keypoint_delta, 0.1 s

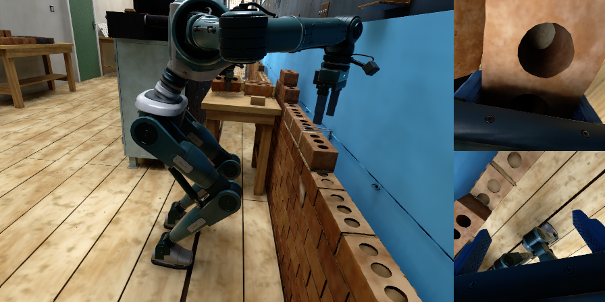R 277 172 680, 0 100 0, -58 -1 -82, 110. L 20 288 1787, -8 89 45, 14 46 -88, 85. Base. Camera 979, 3 40 92, 100 -7 0

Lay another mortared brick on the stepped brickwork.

R500501498500501501500501501 L516469452495492515484504486 B500500500
